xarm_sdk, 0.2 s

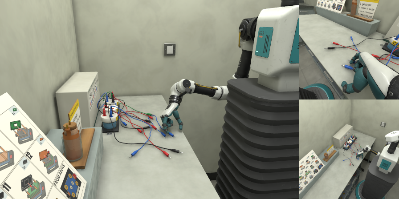R 367 -148 21, -21 44 -87, 91 42 0, 43, tips 15 7 119, 15 87 120, 7 44 74, -10 40 66, -21 39 59. Base. Camera 600 789 512, -11 -94 -33, -99 12 0
arm.set_servo_cartesian([367.4, -148.0, 21.3, -180.0, -29.2, 115.1])
arm.set_gripper_position(384)
arm.move_thumb(15.0, 6.9, 119.2)
arm.move_index(15.1, 86.9, 120.5)
arm.move_middle(6.6, 43.7, 74.5)
arm.move_ring(-9.8, 40.2, 65.8)
arm.move_little(-21.1, 39.3, 59.2)
base.move(0.0, 0.0, 0.0)

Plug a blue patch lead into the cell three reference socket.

arm.set_servo_cartesian([366.2, -146.2, 10.7, -180.0, -29.1, 115.0])
arm.set_gripper_position(383)
arm.move_thumb(15.0, 6.8, 119.2)
arm.move_index(15.5, 86.9, 120.8)
arm.move_middle(6.5, 43.6, 74.2)
arm.move_ring(-9.9, 40.2, 65.4)
arm.move_little(-21.5, 39.5, 58.7)
base.move(0.0, -0.1, 0.0)
